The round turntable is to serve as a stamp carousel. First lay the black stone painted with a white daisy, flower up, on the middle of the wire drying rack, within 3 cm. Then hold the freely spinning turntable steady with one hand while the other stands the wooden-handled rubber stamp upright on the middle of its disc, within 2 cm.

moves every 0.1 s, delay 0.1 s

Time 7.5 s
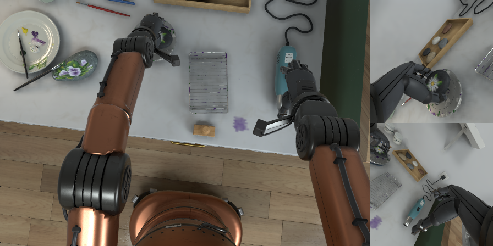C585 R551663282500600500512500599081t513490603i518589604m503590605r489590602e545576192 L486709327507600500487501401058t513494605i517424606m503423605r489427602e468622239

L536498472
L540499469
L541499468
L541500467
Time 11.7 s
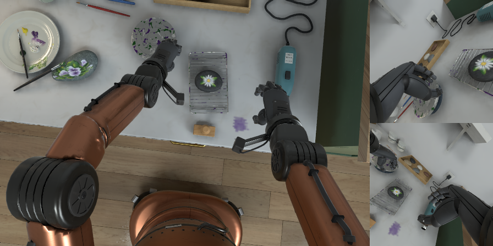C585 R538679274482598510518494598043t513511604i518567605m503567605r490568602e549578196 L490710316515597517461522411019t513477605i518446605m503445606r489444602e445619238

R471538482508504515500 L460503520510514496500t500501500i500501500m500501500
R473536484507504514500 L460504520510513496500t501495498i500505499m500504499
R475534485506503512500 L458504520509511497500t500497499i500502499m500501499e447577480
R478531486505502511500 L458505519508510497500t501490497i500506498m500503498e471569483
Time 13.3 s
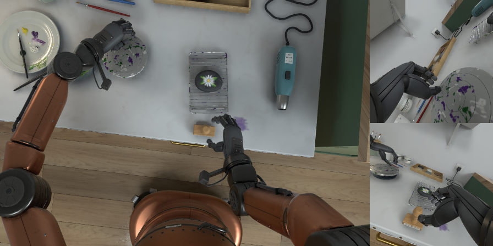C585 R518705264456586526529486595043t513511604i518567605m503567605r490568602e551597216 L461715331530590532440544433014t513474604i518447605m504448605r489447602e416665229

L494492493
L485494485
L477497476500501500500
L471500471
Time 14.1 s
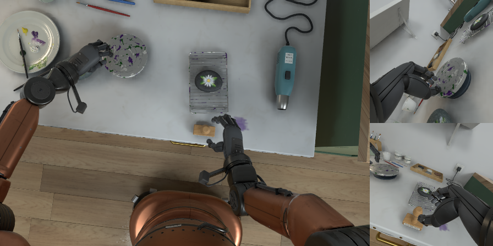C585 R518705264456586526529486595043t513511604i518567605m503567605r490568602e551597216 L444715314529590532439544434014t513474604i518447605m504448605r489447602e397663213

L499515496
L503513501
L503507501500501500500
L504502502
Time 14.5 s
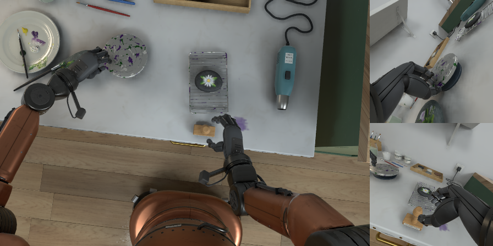C585 R518705264456586526529486595043t513511604i518567605m503567605r490568602e551597216 L444720313530590532439544434014t513474604i518447605m504448605r489447602e398666213

L507501504
L513501507t500499500m499499500
L520501510
L526501513t503494500
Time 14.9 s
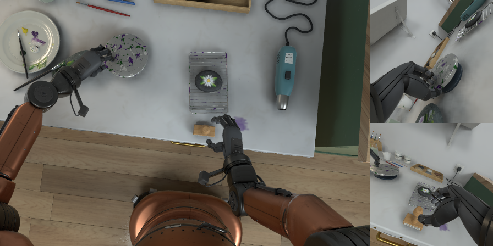C585 R518705263456586526529486595043t513511604i518567605m503567605r490568602e551597216 L448720316530590532439544434019t510479605i518447605m503448605r489447602e400666216

L528501515t504493500
L529501515t504492499
L529501515t505492499
L527501514t504492498m501500500
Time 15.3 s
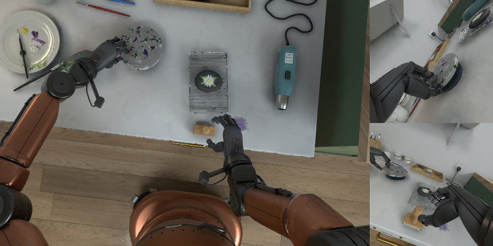C585 R518705263456586526529486595043t513511604i518567605m503567605r490568602e551597216 L459720322530590532438544434017t511477605i518447605m503447605r489447602e408666223

L523501512t505492498m501501500
L518501509t504491498
L512500506
L503496501t504491498
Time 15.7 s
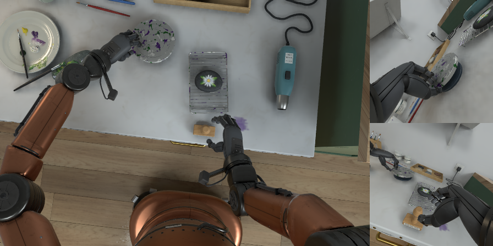C585 R518705264456586526529486595043t513511604i518567605m503567605r490568602e551597216 L466720326530590532438544434016t512476605i518447605m504446605r489447602e413666227

L496491499m500502500
L492486505500499500500t503491498
L490485512500498500500
L492491514t498503501m500499500
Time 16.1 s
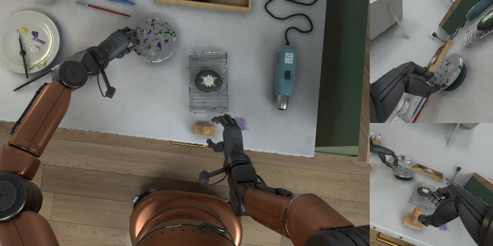C585 R518705264456586526529486595043t513511604i518567605m503567605r490568602e551597216 L463715328529590532439544434007t516467603i518447605m504448605r489447602e413663228

R500500500 L495498512t497506501
L497501507t497507501
hold
hold
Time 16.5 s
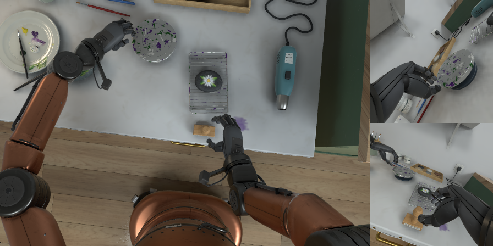C585 R518705264456586526529486595043t513511604i518567605m503567605r490568602e551597216 L461715331529590532440544433014t513474604i518447605m504447605r489447602e416664229

hold
R496503501 L500504498
R492507503 L501508497
R491516503 L503511498
R493525502 L504510499
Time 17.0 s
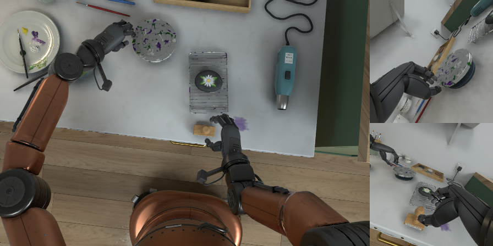C585 R516707265456586526529486595043t513511604i518567605m503567605r490568602e548601219 L462717331529590532440544433014t513474604i518447605m504447605r489447602e416666229

R497526501e491523515 L504507500
R499522500t500506500i500494500m500495500r500494500 L503504500
R500515500t500512500i500488500m500489500r500488500
R500509500t500512500i500488500m500489500r500488500
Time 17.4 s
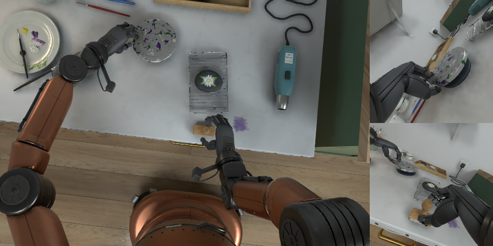C585 R515717265456586526529486595038t513514604i518564605m503565605r490565602e546610224 L463720331529590533440544433014t513474604i518447605m504447605r489447602e417668229

R500504500t500511500i500487500m500489500r500487500 Lm499500501
Rt500509500i500494500m500495500r500494500
Rt500502500i500495499m500496500r500495500
Rt500498500m500501500r500495500 Lm500501500
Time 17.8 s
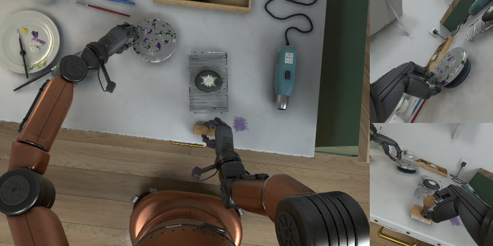C585 R515719265456586526529486595014t513526604i518552606m503553605r490551603e546611225 L463719331529590533440544433015t513474604i518447605m503446606r489447602e417668229

Rt500502499i500495499m500499500
Rt501508497i500495498m500499499
Rt501511497i500494499m500497499 Lm500502500
Rm500498499
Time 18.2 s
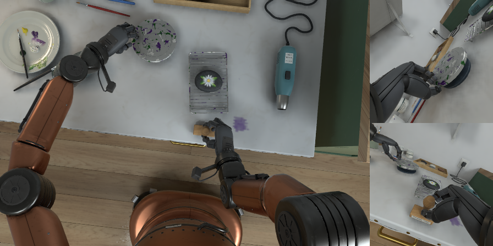C585 R515719265456586526529486595012t513526604i518550605m503552605r489547603e546611225 L463719331529590533440544433014t513474604i518447605m503447605r489447602e417668229

Ri499493498m500498500r500499500
Ri499491497m500498500r500498500 Lm501501500
Rt502508498
R500497500 L500502500
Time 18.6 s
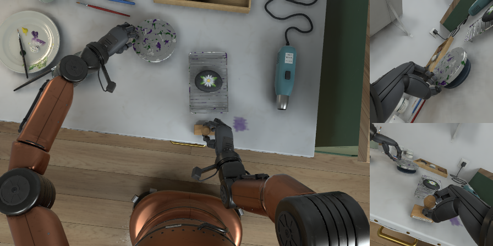C585 R515719265456586526529486595010t512528604i518550606m503550604r489546603e546611225 L463719331529590533440544433014t513474604i518447605m503448605r489447602e417668229

R500493500t502509498m500499500r500499500
R499486501
R498481502
R497477504
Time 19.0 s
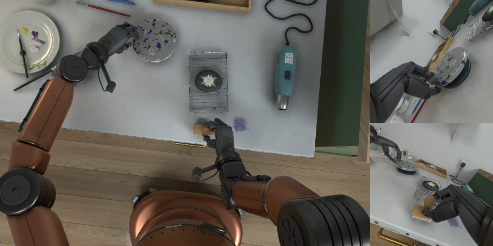C585 R515715265456586526529486595009t512528604i518550606m503549604r489545603e546606222 L463719331529590533440544433014t513474604i518447605m504448605r489447602e418668229

R497476506
R497481507
R498488505
R499494503 Lm499500500
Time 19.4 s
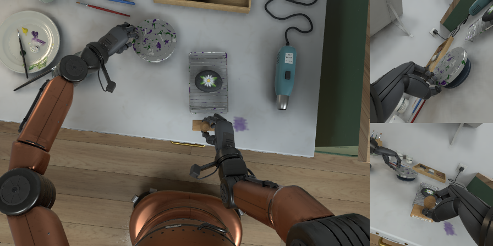C585 R513706268456586526529486595009t512528604i518550606m503549604r489544603e546599218 L463719331529590533440544433014t513474604i518447605m504448605r489447602e418668229

hold
Rt503509497i499491497m500498499
hold
hold
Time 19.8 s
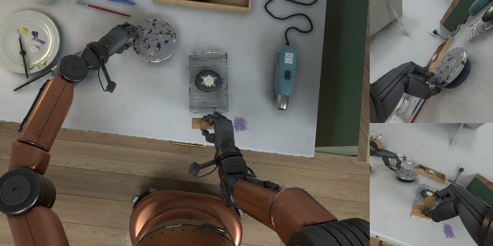C585 R513705268456586526529486595009t512528604i518550606m503549604r489544603e546599217 L463720331529590533440544433014t513474604i518447605m503447605r489447602e418668229

R497499505
R493498511
R488497521499501500500 Lm501500500
R483496531498501500500
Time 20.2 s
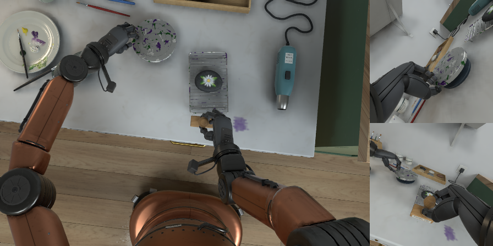C585 R511705271456586526529486595009t513527604i518550606m503548604r489544603e544599218 L463720331529590533440544433014t513474604i518447605m503447605r489447602e418668229

R478495539498501500500
R476495543498502500500 Lm500500501
R476495545497502500500
R475495545497502500500
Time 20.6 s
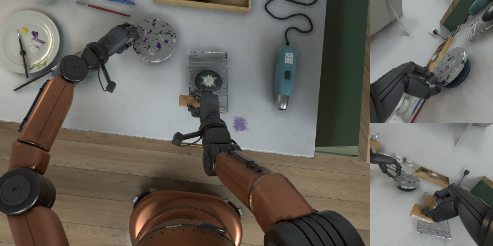C585 R502703288457587524531489594009t513527604i518550606m503548604r489544603e535603220 L463720331529590533440544433014t513474604i518447605m504447605r489447602e418668229

R475496545497502499500
R475498545
R475499545499501500500
R476500544499501500500 Lm500501500
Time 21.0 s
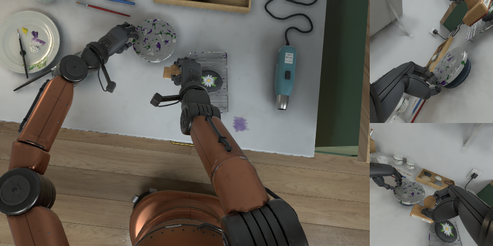C585 R491703308458588521533493594009t513527604i518550606m503548604r489544603e520614222 L463719331529590533440544433014t513474604i518447605m503447605r489447602e417668229

R477499541
R479500537
R483503531
R486507524
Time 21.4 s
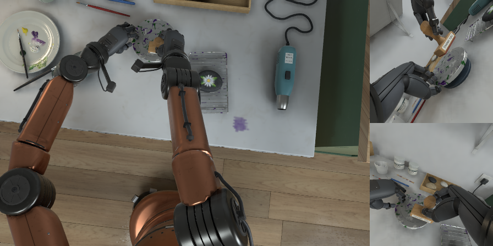C585 R482703324458588520534494594009t513527604i518550606m503548604r489544603e508635223 L463719331529590533440544433014t513474604i518447605m503447605r489447602e418668229

R490511516
R494513509
R497511504
R499507501 Lm500501500
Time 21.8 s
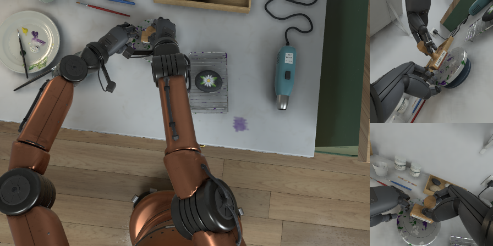C585 R478708330458588521534494594009t513527604i518550606m503548604r489544603e510650225 L463719331529590533440544433014t513474604i518447605m503447605r489447602e417668229

hold
hold
hold
hold
hold
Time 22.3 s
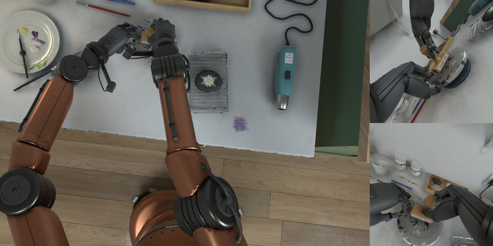C585 R478709330458588521534494594009t513527604i518550606m503548604r489544603e510650225 L463719331529590533440544433014t513474604i518447605m503447605r489447602e418668229

R500501500
R500503500
R501503500
R500502500t502507498i500493498m500499500
R500501500t500502499i500497499m500499500
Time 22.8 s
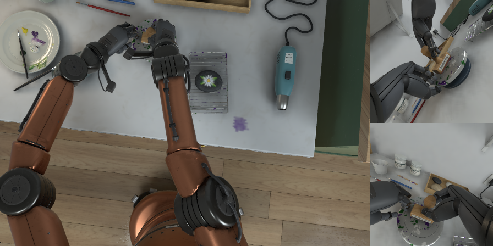C585 R478710331458588521534494594009t513528604i518550606m503548604r489544603e510651225 L463719331529590533440544433014t513474604i518447605m503447605r489447602e418668229

Rt500499500i500501500m500501500r500501500
Rt500497500i499503500m500504500r500504500
Rt500495500i500505500m500506500r500506500
Rt500488500i500513499m500512501r500518500
Rt499491500i500511499m500511501 Lm501501501
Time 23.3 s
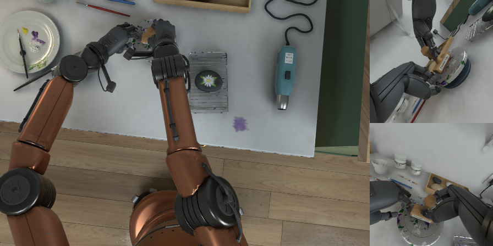C585 R478710330458588521534494594017t513524604i518554606m503553604r489549603e510652225 L463719331529590533440544433014t513474604i518447605m503447605r489447602e418668229

Ri500507500
hold
Lm500501500
Rt500495501i500504500m500506500r500505500
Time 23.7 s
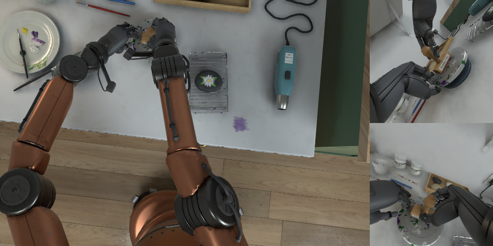C585 R478710330458588521534494594035t512516604i518563606m503562605r489563603e510652225 L463719331529590533440544433014t513474604i518447605m504448606r489447602e417668229

R501497500t500487501i500512500m500513500r500513500
R501494500
R502489500
R504485500 L499501499m499500500
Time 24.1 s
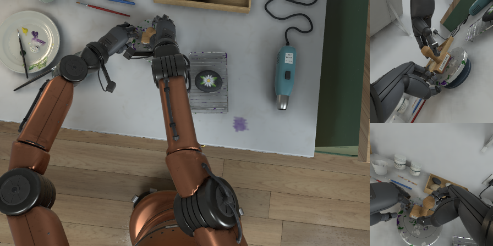C585 R479708330458588521534494594058t512504605i518575606m503574605r489575603e510649225 L463719331530590533440544433014t513474604i518447605m504448605r489447602e418668229

R506478500 L498498499
R508473498 L495493499t500506500i500494500m499493500r500494500
R511468495 L489482498t500511500i500489500m500488500r500490500
R514466490 L484474497r500490500
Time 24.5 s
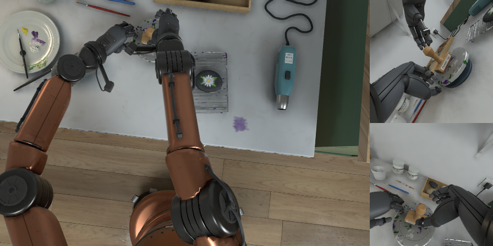C585 R482697330458588521534494594060t512503605i518575606m503575605r489576603e509635224 L461716330529590532440544433024t513479604i518442605m503442605r489442603e415665228

R516469485 L479469496
R517476482 L477469496
R513485485 L482476497
R509491490 L489485498
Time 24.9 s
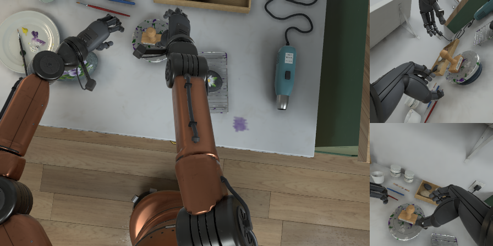C585 R488687323458588521534494594060t512503605i518575606m503575605r489576603e512617220 L452704329529590532440544433036t513485604i518436605m503436605r489436603e409657226

R504496495 L495493499
hold
L500500500
hold
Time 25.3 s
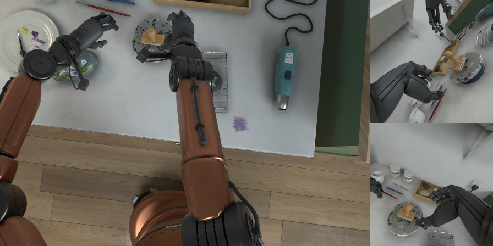C585 R489686322458588521534494594060t512503605i518575606m503575605r489576603e513615220 L451703329529590532440544433036t513485604i518436605m503436605r489436603e408656225

hold
hold
hold
hold
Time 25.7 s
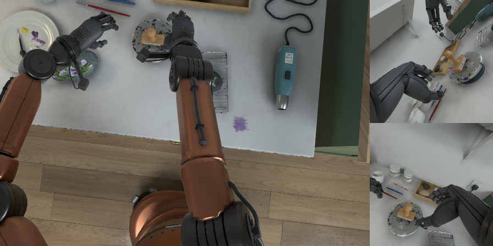C585 R489686322458588521534494594060t512503605i518575606m503575605r489576603e513615220 L451703329529590532440544433036t513485604i518436605m503436605r489436603e408656225

hold
hold
hold
hold
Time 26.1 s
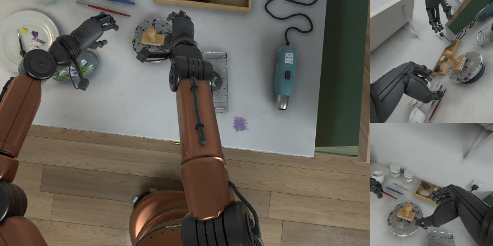C585 R489686322458588521534494594060t512503605i518575606m503575605r489576603e513615220 L451703329529590532440544433036t513485604i518436605m503436605r489436603e408656225

done
